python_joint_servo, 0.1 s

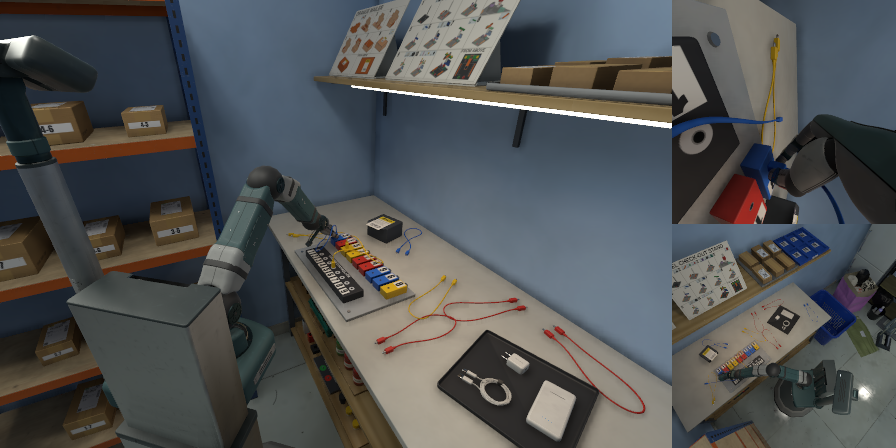R joints 5 46 91 -15 -57, 775 -85 61, 46 -55 -70, 80 60 5, 2, tips 16 35 123, 16 58 126, 7 45 63. Torso joints 603. Base. Camera -438 -438 742, 86 25 -45, 26 -96 -3
arm.servo_j([0.091, 0.798, 1.594, -0.264, -1.001])
arm.gripper.move(0.002)
arm.move_thumb(0.016, 0.035, 0.123)
arm.move_index(0.016, 0.058, 0.126)
arm.move_middle(0.007, 0.045, 0.063)
torso.move(0.603)
base.move(0.000, 0.000, 0.000)

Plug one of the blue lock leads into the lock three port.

arm.servo_j([0.089, 0.797, 1.592, -0.255, -1.000])
arm.gripper.move(0.006)
arm.move_thumb(0.016, 0.031, 0.123)
arm.move_index(0.016, 0.062, 0.126)
